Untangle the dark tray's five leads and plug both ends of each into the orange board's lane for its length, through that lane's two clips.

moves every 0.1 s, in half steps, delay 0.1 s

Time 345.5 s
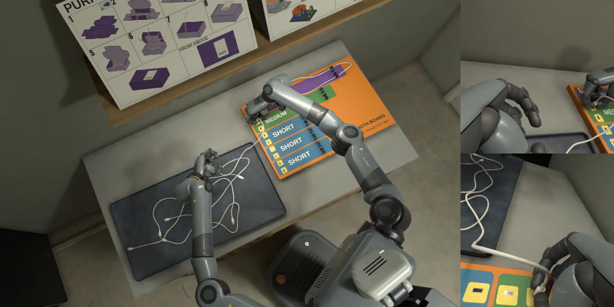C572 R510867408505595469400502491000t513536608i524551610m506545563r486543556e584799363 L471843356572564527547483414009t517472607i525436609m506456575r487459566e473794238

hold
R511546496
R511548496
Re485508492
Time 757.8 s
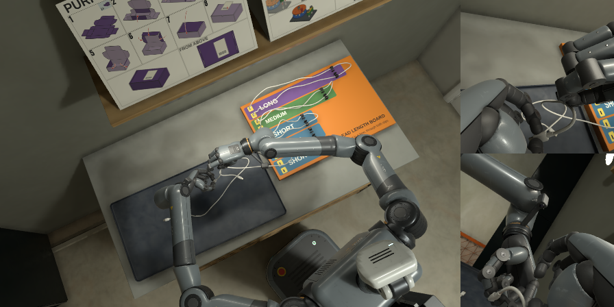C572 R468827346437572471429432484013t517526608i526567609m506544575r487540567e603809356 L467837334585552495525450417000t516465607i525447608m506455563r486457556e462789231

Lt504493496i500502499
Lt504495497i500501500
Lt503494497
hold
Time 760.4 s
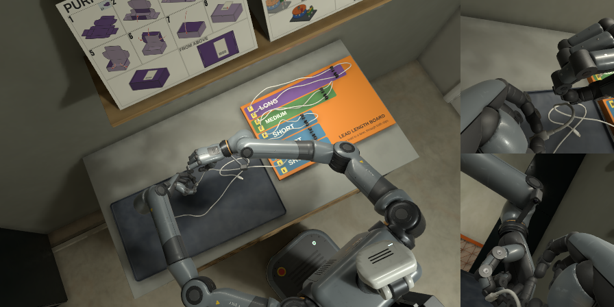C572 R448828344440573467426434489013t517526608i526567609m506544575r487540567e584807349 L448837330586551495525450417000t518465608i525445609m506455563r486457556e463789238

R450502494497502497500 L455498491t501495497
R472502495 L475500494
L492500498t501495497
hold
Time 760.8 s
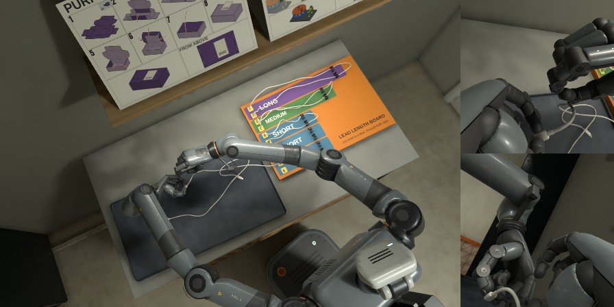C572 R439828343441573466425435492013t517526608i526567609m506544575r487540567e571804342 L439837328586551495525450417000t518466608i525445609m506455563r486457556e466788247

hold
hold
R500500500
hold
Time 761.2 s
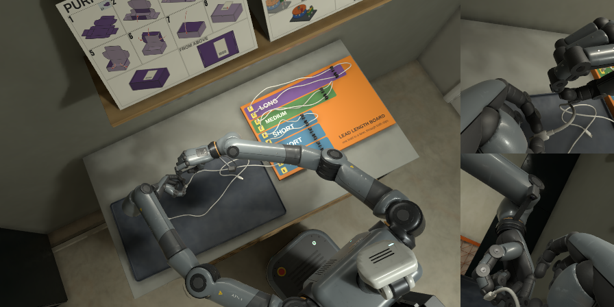C572 R439828343440573466425435492013t517526608i526567609m506544575r487540567e571804342 L440837328586552495525450417000t518466607i525445609m506455563r486457556e466788247

hold
R496512489496496499500t500502500i500499500
R494524474492494498500t500504499i500497499m500500498r500500499
R500524465494496499500t500501500i500499500m500500499r500499500
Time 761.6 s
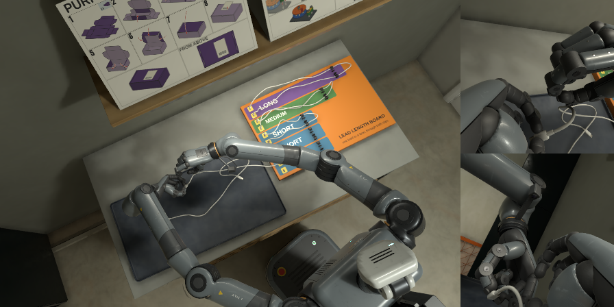C572 R439830341441572464425435492012t517527608i526567609m506544575r487540567e570804341 L440837328585552495525450417000t518466607i525445609m506455563r486457556e466788247

R509514461t501503499i500497499m500500499r500500499
R515508464t500498501i500500501m500500501r500500501
R515506471
R508504483
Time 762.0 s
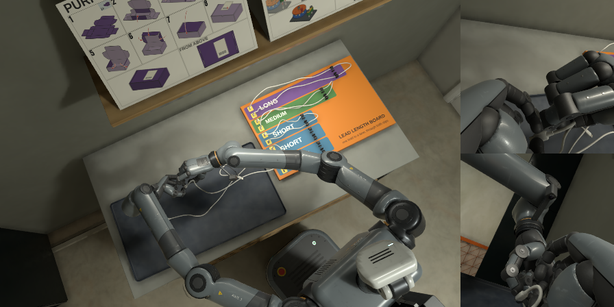C572 R441833333442572462424435492010t517528607i526565608m506544574r487540566e573808341 L439837328586552495525450417000t518466607i525445609m506455563r486457556e466788247

Rt500498500i500501500
hold
hold
hold
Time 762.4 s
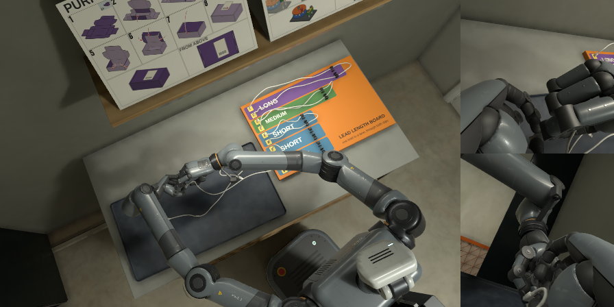C572 R441834332442572462424435492012t517526608i526566609m506544575r487540567e574809342 L439837328586551495525450417000t518466607i525445609m506455563r486457556e466788247

hold
R502498499t501500500
hold
R502500500t501501500
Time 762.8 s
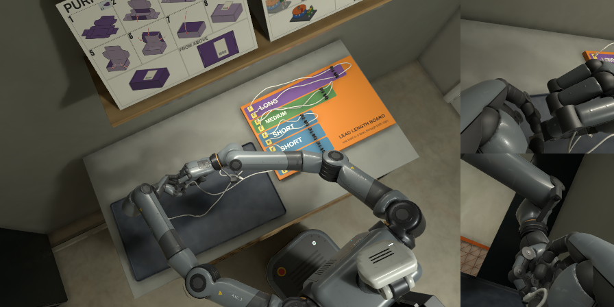C572 R441833332442572462424435492012t517526608i526566609m506544575r487540567e574809342 L439837328586552495525450417000t518466607i525445609m506455563r486457556e466788247

hold
hold
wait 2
R494504499502504500500t500504500i500496500
R491508496504510499500t500504499i500496499r500500499e500486508
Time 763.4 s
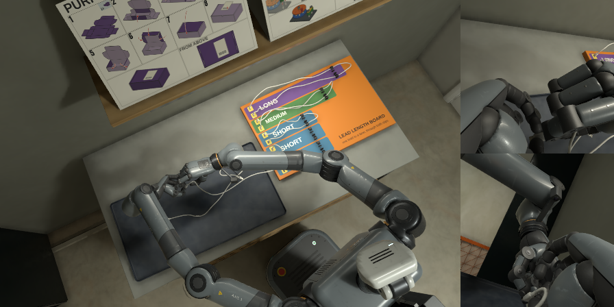C572 R441833332442572462424435492012t518527608i526566609m506544575r487540567e574809342 L439837328586552495525450417000t518466607i525445609m506455563r486457556e466788247

R491510494504512499500t500501500i500498500e501480513
R493508496502510500500t500500499i500498499e500482510
Rt501506498i500493497m500500498r500500498e497488505
Rt500502500i500499500m500500501r500500501
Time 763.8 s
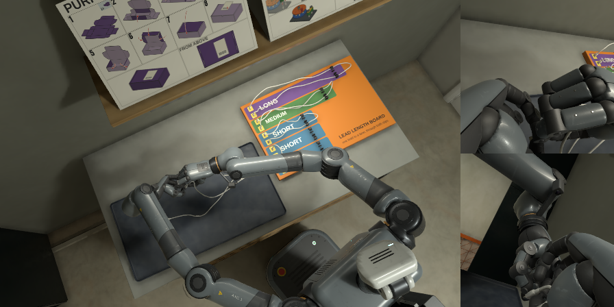C572 R439835332440573468424435496007t517529607i525562608m506544575r487540566e574805344 L439837328586552495525450417000t518466607i525445609m506455563r486457556e466788247

Rt501504499i500496499m500500499r500500499
Rt501507498i500494498m500500497r500500497
Rt501512495i499489495r500500497
Rt502514494i499488494m500500497r500500497
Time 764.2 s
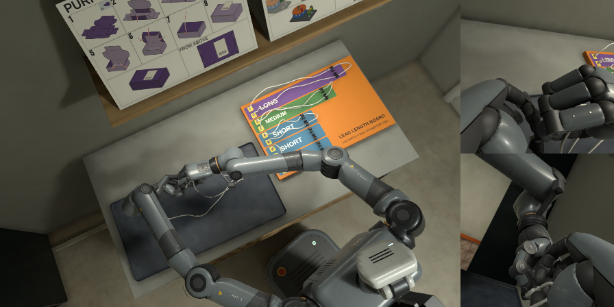C572 R439835332440573468424435496000t518535606i525555606m506544572r487540564e574805344 L439837328586552495525450417000t518466607i525445609m506455563r486457556e466788247

Rt502514494i499489495m500500497r500500497 Lt501494497
Ri499489494m500500497 Lt501493497i500505498
Rt503515493i499488493m500500497r500500497 Lt501492497i499507497
Rt503515492i499487492m500500497r500501497 Lt502491496i499508496
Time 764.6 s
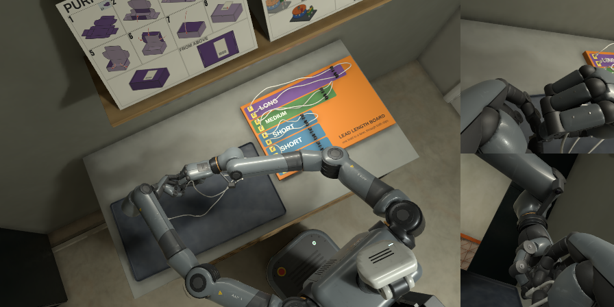C572 R439835332440573468424435496000t517536607i525554607m506544569r487540561e574805344 L439837328586552495525450417000t517465607i525445609m506455563r486457556e466788247

Rt503516492m500500497 Lt502490496i499509495
Rm500500497r500501498 Lt502489495i499510494
hold
Lt502492496i499507495
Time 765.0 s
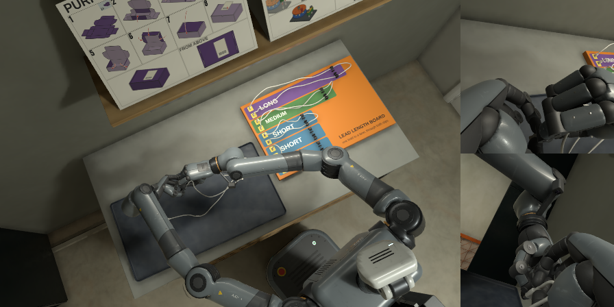C572 R439835332440573468424435496000t517536607i525553608m506544565r487541558e574805344 L439837328586552495525450417000t517465607i525445609m506455563r486457556e466788247

Rt504517491i499486491m500501499r500501499 Lt501497499i500503499
Lt501501500i500499500
Lt500502500
Lt500503500i500498500
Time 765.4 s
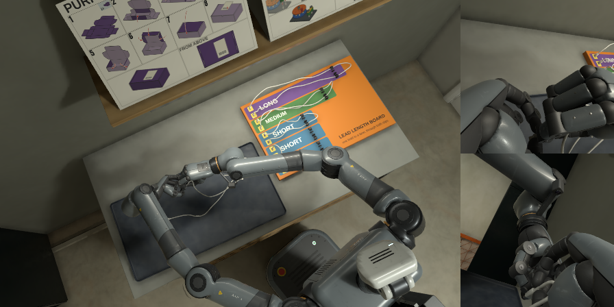C572 R439835332440573468424435496000t516537607i524553608m506545564r486542557e574805344 L439837328586552495525450417000t516465607i525444609m506455563r486457556e466788247

Lt500503500i500497500
Lt501506500i501492500m500500502r500501502
Lt501509502i501489500m500501505r500501505
Lt501509502m500502507r500502508
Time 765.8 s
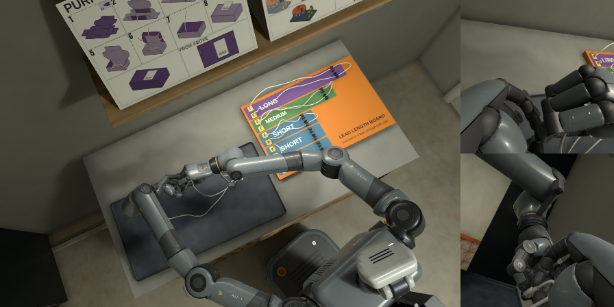C572 R439835332440573468424435496000t515538607i525553609m506545564r486542557e574805344 L440837328586551495525450417007t516470607i525439609m506455564r487458557e466788247

Lt501504501i500497500m500501508
Rt505517491i499485489r500501500 Lt500498499m500500506r500501505
Lt500496499i500502500r500500503
Lm500500502
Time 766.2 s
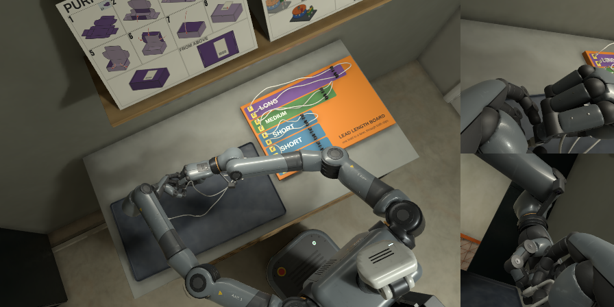C572 R439835332440573468424435496000t515538607i525554609m506545564r486543556e574805344 L440837328586552495525450417014t517475608i526434609m506456573r487460565e466788247

hold
Lm500500501r500500501
R504496501
R517482508
R531466516502500499500
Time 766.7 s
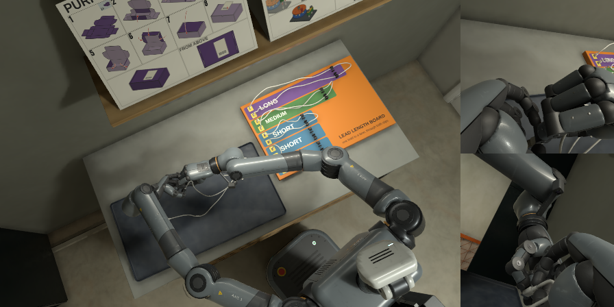C572 R439835332440573468424435497000t515538608i525554609m506545564r486543557e574804345 L439837328586551495525450417011t517473607i526435609m506456575r487460567e466788247

R550460524505502497500e549454553
R567460528506502493500e566464553
R588458535509502490500e587484549
R605456541511502488500
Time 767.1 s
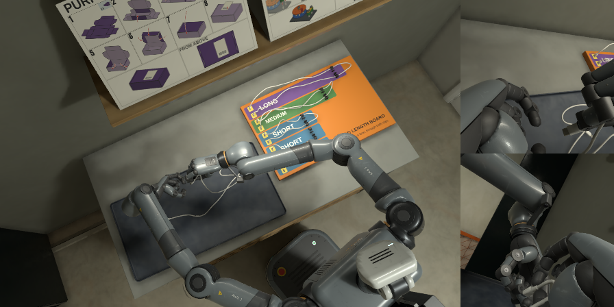C572 R449827337441576471422437495000t515538608i525554609m506545564r486543557e585796355 L439837328586551495525450417011t517473607i526435609m506456575r487460567e466788247

R617454546513504487500
R618454547514504485500
R618454547514502485500
R617454546516502485500
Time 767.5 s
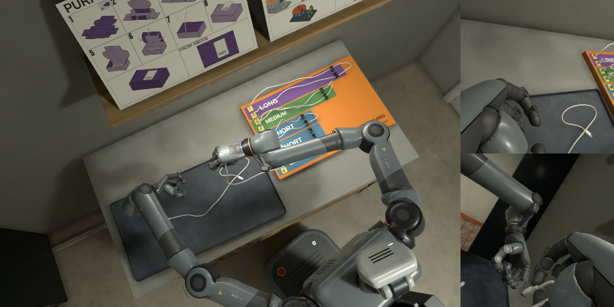C572 R474817347448583481416446492000t515538608i525554609m506545564r486543557e608791363 L440837328586551495525450417011t517473607i526435609m506456575r487460567e466788247

R617456546516502485500
R616454548514502485500e601426489 Le500500502
R614448550514504483500e595428479
R609442551516504483500e585432471
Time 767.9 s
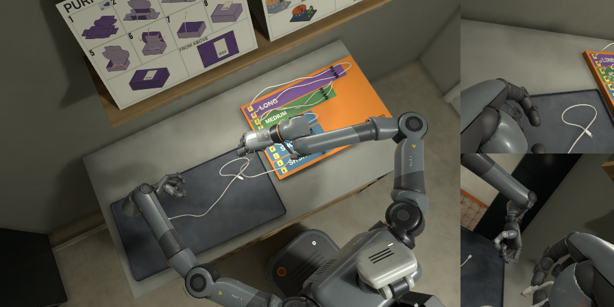C572 R500807357456590492411456488000t515538608i525554609m506545564r486543557e632776364 L439837328586551495525450417011t517473607i526435609m506456575r487460567e466788247

R603434551522504478500
R595422551527506472500
R584414553530506468500
R581414556533508467500
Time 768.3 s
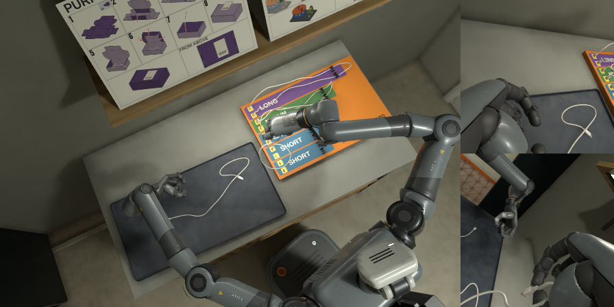C572 R523793369471595509405472486000t515538608i525554609m506545564r486543557e648762357 L440837328586552495525450417011t517473607i526435609m506456575r487460567e466788247

R590430562530508468500
R602454565525506473500
R611486568514502485500
R616512567 L506498501
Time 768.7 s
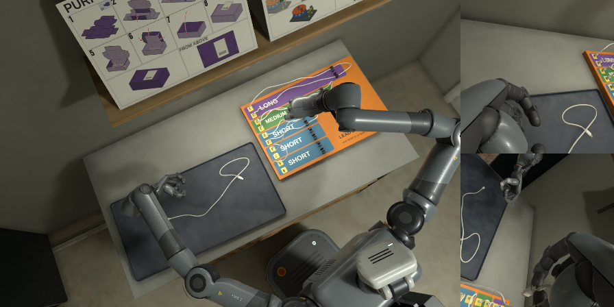C572 R544779382493595531401496489000t515538608i525554609m506545564r486543557e655756351 L439837328586551495525450417011t517473607i526435609m506456575r487460567e466788247

R616530565500500498500 L524502510506504501500
R613542562 L545508517511508505500
R607552558 L557510520513510505500
R606558556 L560510523515510506500
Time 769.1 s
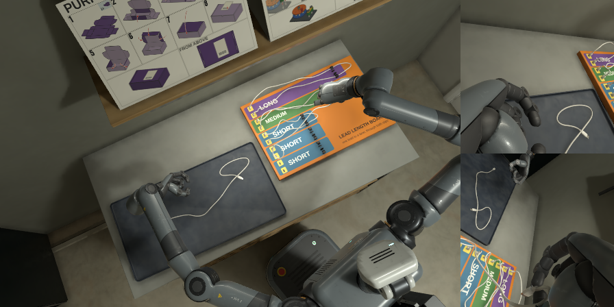C572 R569785396495594533401498489000t515538608i525554609m506545564r486543557e668751337 L445838330584553494523454414011t517473607i526435609m506456575r487460567e465790243

R602564555 L562510523517512506500e496508474
R600570557e515504481 L564510523517512506500
R596578554 L564510525515510506500
R593582551 L562510525515510506500
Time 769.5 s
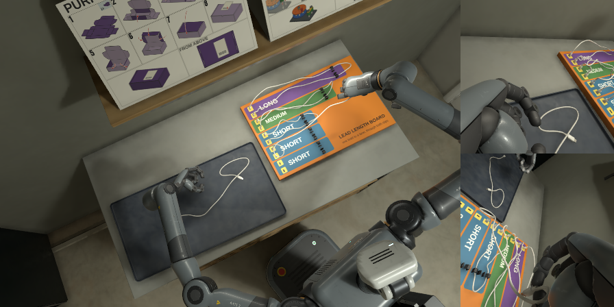C572 R592799408495594533401498489000t515538608i525554609m506545564r486543557e673750329 L458840335581558493517466408011t517473607i526435609m506456575r487460567e464792237

R591586550 L560508523515510506500
R582588542 L561510521515510506500
R553594509496500499500 L555508521515510506500
R517592473492500498500 L545508517511508505500
